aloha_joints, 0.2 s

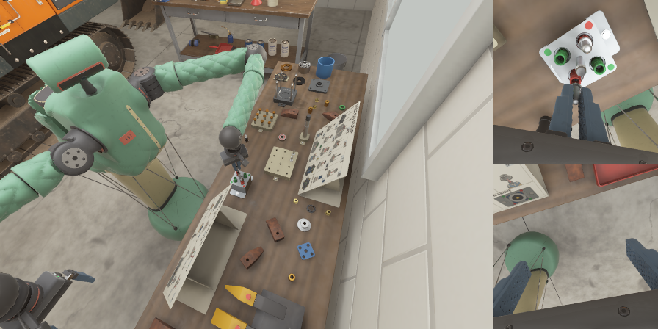R joints 27 103 -7 119 -70 101 -152, 506 -580 359, 0 0 -100, 0 -100 0, 110. L joints 95 40 -94 121 92 -87 40, 629 70 136, 0 0 -100, -67 -75 0, 9. Torso joints 649. Base. Camera 968 -386 984, -30 48 -83, 90 42 -8
[1.658, 0.692, -1.649, 2.116, 1.608, -1.517, 0.691, 0.08, 0.471, 1.798, -0.124, 2.082, -1.215, 1.769, -2.661, 1.00, 0.649, 0.000, 0.000, 0.000]

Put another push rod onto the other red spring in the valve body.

[1.647, 0.691, -1.655, 2.115, 1.594, -1.510, 0.692, 0.00, 0.468, 1.798, -0.122, 2.082, -1.215, 1.769, -2.661, 1.00, 0.649, 0.000, 0.000, 0.000]
